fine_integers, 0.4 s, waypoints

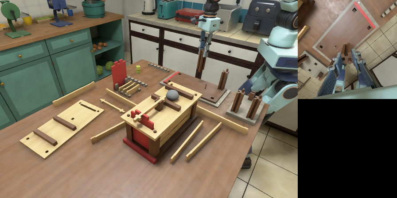R 481 164 223, -1 1 -100, 50 -86 -1, 29. Base. Camera 635 1175 625, 12 -79 -60, -99 -15 0
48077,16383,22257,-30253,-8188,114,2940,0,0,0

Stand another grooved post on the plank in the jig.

56799,9099,17878,-27814,-14561,-10,0,-17,9,-1
